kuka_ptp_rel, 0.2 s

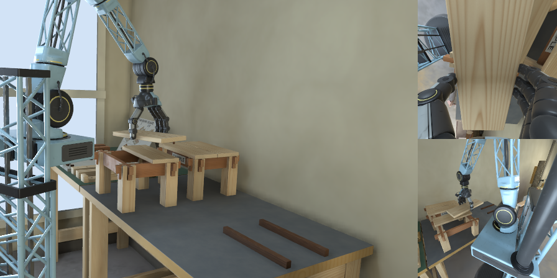R joints 1 6 -15 135 -3 37 2, 470 -131 328, 3 -6 -100, 96 -27 5, 122, tips 0 -76 176, 30 69 178, 0 69 178, -30 69 178. Torso joints 639. Base. Camera -877 -1193 565, 86 49 -15, 50 -87 5

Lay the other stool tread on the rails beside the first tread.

PTP_REL {A1 -4.96, A2 -0.60, A3 2.79, A4 3.20, A5 -0.75, A6 -4.15, A7 12.96}
GRIP(107.4)
